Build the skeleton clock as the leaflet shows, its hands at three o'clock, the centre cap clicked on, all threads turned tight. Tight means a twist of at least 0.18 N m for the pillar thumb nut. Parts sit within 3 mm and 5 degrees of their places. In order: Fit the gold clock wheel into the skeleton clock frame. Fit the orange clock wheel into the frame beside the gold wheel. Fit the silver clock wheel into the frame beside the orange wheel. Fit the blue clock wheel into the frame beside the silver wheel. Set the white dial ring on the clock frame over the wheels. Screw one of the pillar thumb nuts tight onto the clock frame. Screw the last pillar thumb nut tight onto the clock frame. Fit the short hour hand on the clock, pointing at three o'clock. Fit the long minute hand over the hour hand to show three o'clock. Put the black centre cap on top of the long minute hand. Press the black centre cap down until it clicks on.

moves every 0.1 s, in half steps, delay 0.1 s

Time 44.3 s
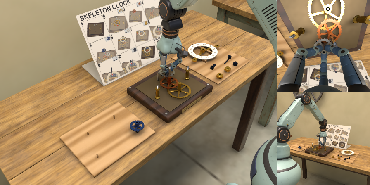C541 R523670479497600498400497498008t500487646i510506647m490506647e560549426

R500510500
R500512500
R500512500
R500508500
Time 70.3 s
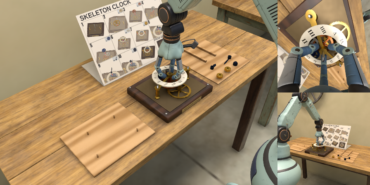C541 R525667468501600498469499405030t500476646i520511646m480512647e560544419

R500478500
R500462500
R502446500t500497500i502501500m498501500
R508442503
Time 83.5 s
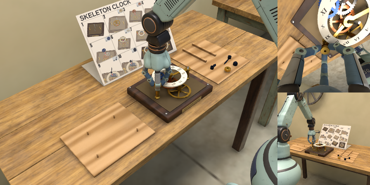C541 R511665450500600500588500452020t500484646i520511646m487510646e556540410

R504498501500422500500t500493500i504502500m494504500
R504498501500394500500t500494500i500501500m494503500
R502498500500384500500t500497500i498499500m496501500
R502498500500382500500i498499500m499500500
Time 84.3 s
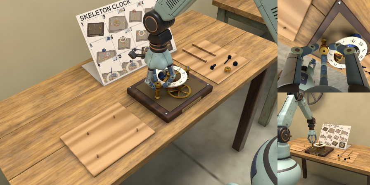C541 R512664450500600500548500588032t500476646i521512646m479512647e557540409

R500500500500380500500
R500500500500382500500
R500500500500384500500
R500500500500380500500
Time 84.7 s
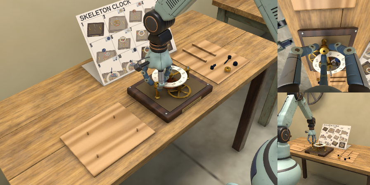C541 R512664450500600500462500592032t500476646i521512646m479512647e557540410

R500500500500380500500
R500500500500380500500
R500500500500382500500
R500500500502380500500
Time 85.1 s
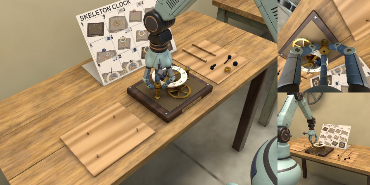C541 R512664450500600500408500538032t500476646i521512646m479512647e557540410

R500500500502380500500
R500500500500382498500
R500502500500382498500
R500502500500380500500
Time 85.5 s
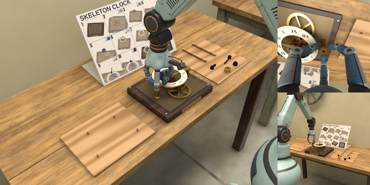C541 R512664450500600500413500451032t500476646i521512646m479512647e557540410

R500500500500382500500
R500500500502380500500
R500500500502382500500
R500500500500384500500t500504500i496498500m504498500
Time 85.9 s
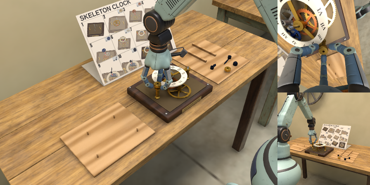C541 R512665450500600500495500400032t500476646i521512646m479512647e557540410

R500500500500404500500
R500502500500428500500t500504500i496498500m504498500
R500500500500460500500t500504500i496497500m504497500
Rt500504500i496497500m504497500
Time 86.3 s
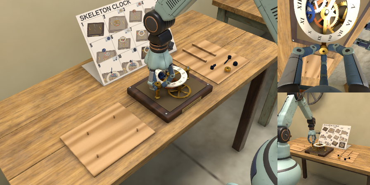C541 R512665450500600500553500415025t500480646i517510646m482510647e557540410

Rt500499500i499499500m505497500
R500500498500500500500t500505498i494496497m507497497
R500502500500504500500t500511495i488492493m513493493
R500502500500522500500t500514494i485491491m515492491
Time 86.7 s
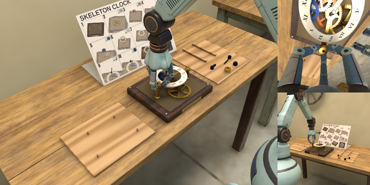C541 R512665450500600500558500419021t500481647i516509647m485509647e557540410

R500500500500546500500
R502500500500576500500m513491491
R502500500500600500500i485492492m513490492
R502500500500610500500t500513494m514489491
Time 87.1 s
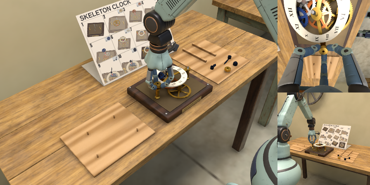C541 R512665450500600500508500400019t500482646i515509646m486509646e557540410

R502500500498612500500t500514493i484490491m515489490
R502500500498610500500
R502500500500610500500i485490491
R502498498500610500500
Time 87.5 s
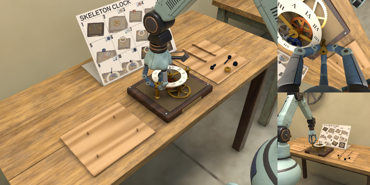C541 R512665450500600500439500421019t500482646i514509646m485509646e557540410

R502498498498612500500
R502500500498610500500
R502500498500612500500
R502498498500612500500
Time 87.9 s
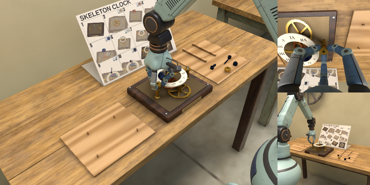C541 R512665451500600500400500493019t500483646i514510646m485509646e557540410

R502498498498608500500
R502500498498610500500
R502500498500612500500
R502498498500610500500
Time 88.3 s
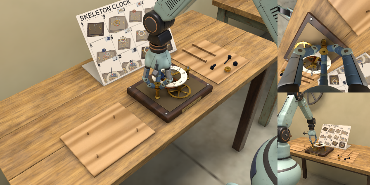C541 R512665451500600500428500569019t500483646i514510646m485509646e557540410

R502498498500612500500
R502500498500612500500
R500500498500612502500
R500500498500612502500t500513494i485489491m515487491
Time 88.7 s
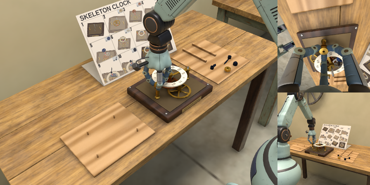C541 R512665451500600500504500600019t500483646i515509646m486510646e557540410

R500498498500610500500
R500500498498610500500
R500500498498610500500
R500500498500614500500
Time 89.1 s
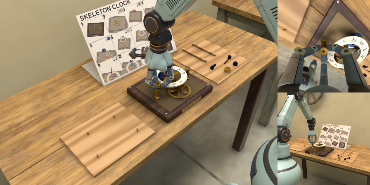C541 R512665451500600500576500565019t500482646i515509646m486509646e557540410

R500500498500612500500
R500500498500612500500
R500500500500606500500
R500500500500590500500
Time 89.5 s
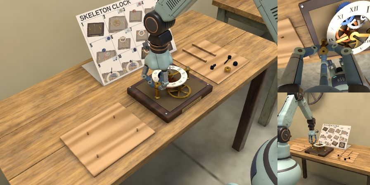C541 R512665450500600500599500487019t500482646i515509646m486509646e557540410

R500500500500566500500t500510495i488492493m510491493
R500500500500534500500t500504498i496497498m504497498
R500500500500502500500t500499500i501501500m499501500
R500498500500474500500t500497500i503502500m498502500
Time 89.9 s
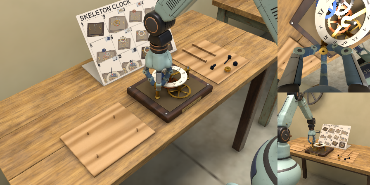C541 R512665450500600500586500450020t500481646i516509646m485509646e557540410

R500498500500452500500t500496500i504502500m497502500
R500500500500422500500
R500500500500396500500m497502500
R500500500500384500500i501501500m497501500
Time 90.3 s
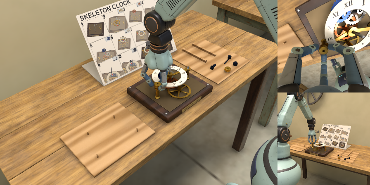C541 R512665450500600500600500493028t500477646i519511646m482511646e557540410

R500500500500380500500i501501500
R500500500500380500500
R500500500502380500500
R500500500502382500500
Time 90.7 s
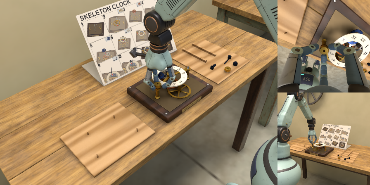C541 R512665450500600500567500574031t500477646i520512646m480512646e557540410

R500500500500380500500
R500500500500382500500
R500500500500382500500
R500500500500380498500
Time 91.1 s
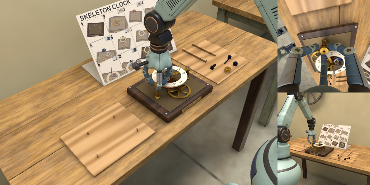C541 R512665450500600500485500599031t500477646i520512646m480512646e557540410

R500500500500380498500
R500500500500382500500
R500500500500382500500
R500500500500382500500
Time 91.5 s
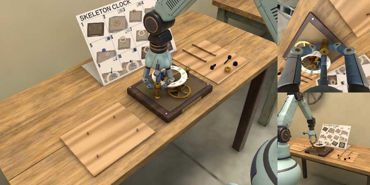C541 R513665450500600500408500539031t500477646i520512646m480512646e557540410

R500500500500382500500
R500500500502382500500
R500500500502384500500
R500500500500380500500
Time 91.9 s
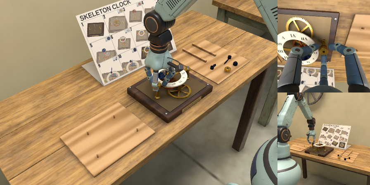C541 R512665450500600500407500463031t500477646i520512646m480512646e557540410

R500500500500380500500
R500500500500382500500
R500500500500382498500
R500502500502380500500
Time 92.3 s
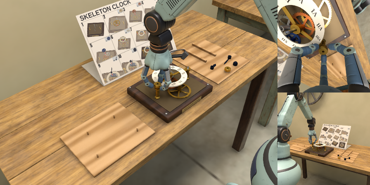C541 R512665450500600500472500404031t500477646i520512646m480512646e557540410

R500502500502386500500t500505500i497498500m504498500
R500500500500404500500
R500500500500428500500i497498500m504498500
R500500500500462500500t500499500i496498500m504498500
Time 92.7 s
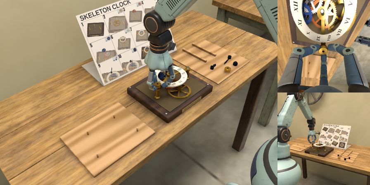C541 R512665450500600500548500412025t500480647i518510646m483510646e557540410

R500500500500488500500t500499500m504498500
Ri496498500m499500500
R500500500t500504498i497498498m504498498
R500500500500504500500t500510496i490495495m511494494
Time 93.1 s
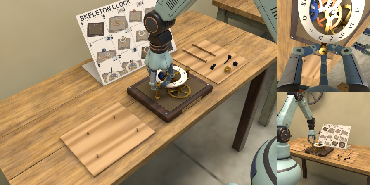C541 R512665450500600500557500418023t500479647i516509647m484509647e557540410

R500500500500522500500t500511495i488493493m513492493
R500500500500548500500t500510496i489494494
R500500500500578500500
R500500500500598500500
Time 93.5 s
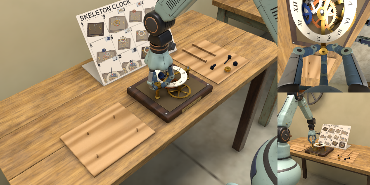C541 R512665450500600500534500406020t500481646i515508646m485509646e557540410

R500500500500608500500i487495494m513492493
R500498500500610500500t500511496i486494493m514491492
R500498500498612500500t500512495i484493492m516490491
R500500500498610500500t500513494i483492491m517489490
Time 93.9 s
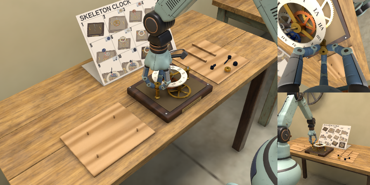C541 R512665450500600500456500410019t500481646i515508646m485509646e557540410

R502500500500612500500
R502500500500612500500i483493491
R500500498500610500500
R502500498500612500500
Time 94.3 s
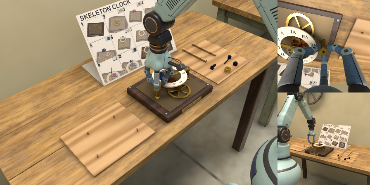C541 R512665450500600500404500473019t500482646i515509646m485510646e557540410

R502500500500610502500
R502500500498612502500
R502500500498612500500
R502500498500612500500
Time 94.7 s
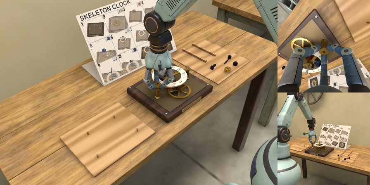C541 R512665451500600500415500553019t500482646i515509646m485510646e557540410

R502500498500612500500
R502500498498608500500
R502500500498610500500
R502500498500610500500t500511495i482493490
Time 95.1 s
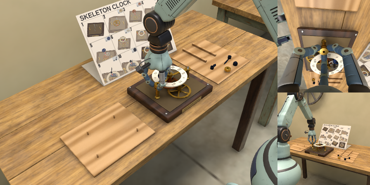C541 R512665451500600500493500600019t500482646i515509646m486510646e557540410

R502500498500612500500
R502500498500612500500
R502500498500612500500
R502500498500610500500
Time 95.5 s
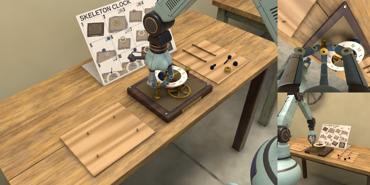C541 R512665451500600500562500579019t500482646i515509646m486510646e557540410

R502500498498612502500i481494490m516488490
R502500498498610502500
R502500498500610500500
R500500498500606498500
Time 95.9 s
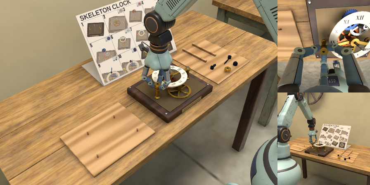C541 R512665451499600500600501507019t500482646i515509646m485509646e557540410

R500500498500590500500
R500500498500566500500t500509496i486495493m513492493
R500500498500534500500t500503499i495498498m505497498
R500500498500502500500t500499500i501500500m499500500
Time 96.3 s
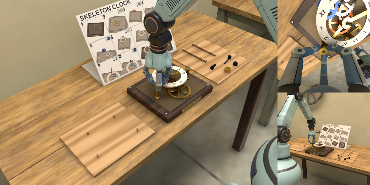C541 R512666451500600500587500450019t500482646i515509646m485509646e557540410

R500500498500474500500t500497500i502502500m497501500
R500500498500452500500t500497500i503502500m497502500
R500498500500420500500
R500498500500394500500
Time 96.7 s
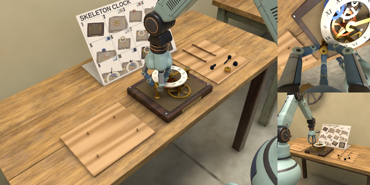C541 R512665450500600500596500473026t500478646i518510646m483511646e557540410

R500500500500382500500t500499500i501501500m498501500
R500500500500380500500t500499500i501501500m498501500
R500500500502382500500i501501500
R500500500502382500500t500499500
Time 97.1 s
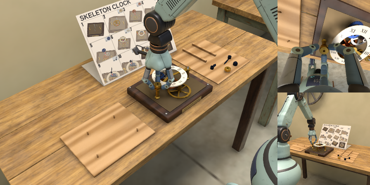C541 R512665450500600500583500556030t500477647i519511646m481512646e557540410

R500500500500380498500m499500500
R500500502500380498500
R500500500500382500500i501500500
R500500500500382500500
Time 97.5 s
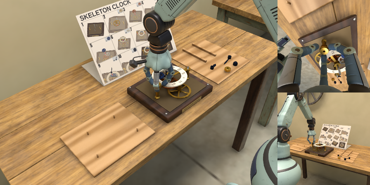C541 R512665450500600500507500600031t500476647i520512646m480512646e557540410

R500500500500380500500
R500500500500380500500
R500500500500380500500
R500500500500382500500
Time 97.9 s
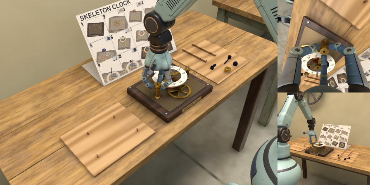C541 R512665450500600500419500559032t500476647i521512646m480512646e557540410

R500500500500380500500
R500500500502382500500
R500500500502380500500
R500500500500380498500
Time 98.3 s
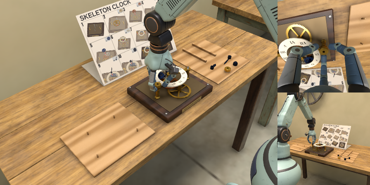C541 R512665450499600500401499484032t500476647i521512646m480512646e557540410

R500500500500382498500
R500500500500382500500
R500500500500380500500
R500502500502380500500
